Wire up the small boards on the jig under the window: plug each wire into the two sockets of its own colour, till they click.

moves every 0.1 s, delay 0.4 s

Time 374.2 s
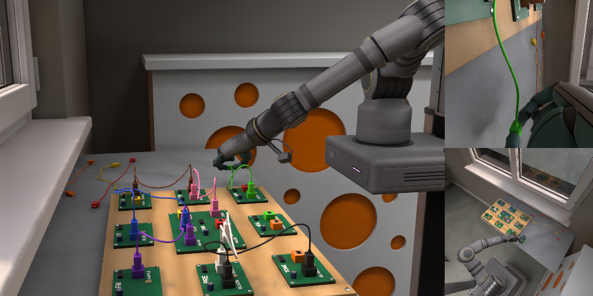C512 R504575530489577563401498485004t515527590i516548592m506537553e600494502

R500452501484515512500
R501454498484516513500t501505498i500496498
R503460490484516513500t501504498
R505467480483517513500t501505498
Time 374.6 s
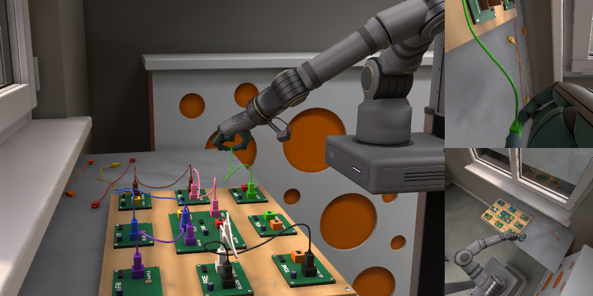C512 R504562530489580558401492492004t515527590i516548592m506537553e603488507

R507479469483517513500t501504498i501497498
R509488463483517513500
R510495459484516513500
R510498458484516513500i500497499
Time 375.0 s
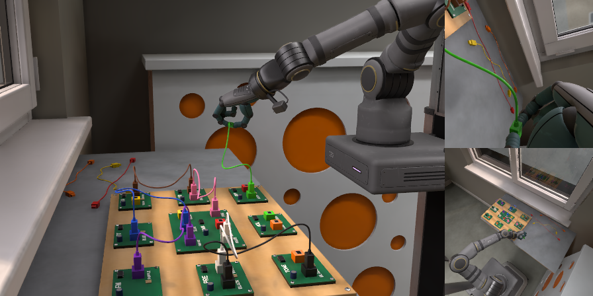C512 R505549528487588546403480511004t515527590i515548592m506537553e609483511

R510499457483516513500
R510500458483516513500
R510500458483516513500
R510501458483516513500
